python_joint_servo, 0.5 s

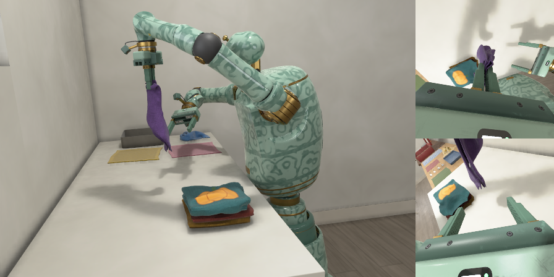R joints 97 58 -86 143 -138 44 -141, 425 -47 1010, 41 77 -48, 83 -54 -16, 90. L joints 143 11 -101 62 -103 135 -34, 520 70 1204, 0 1 -100, -60 -80 -1, 5. Torso joints 239. Base. Camera 506 1371 1282, -13 -97 -22, -99 15 -6
right.servo_j([1.691, 1.019, -1.498, 2.504, -2.403, 0.765, -2.463])
right.gripper.move(0.090)
left.servo_j([2.498, 0.188, -1.764, 1.089, -1.806, 2.355, -0.597])
left.gripper.move(0.005)
torso.move(0.239)
base.move(0.000, 0.000, 0.000)

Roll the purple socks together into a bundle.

left.servo_j([2.500, 0.165, -1.780, 1.070, -1.782, 2.335, -0.875])
left.gripper.move(0.000)
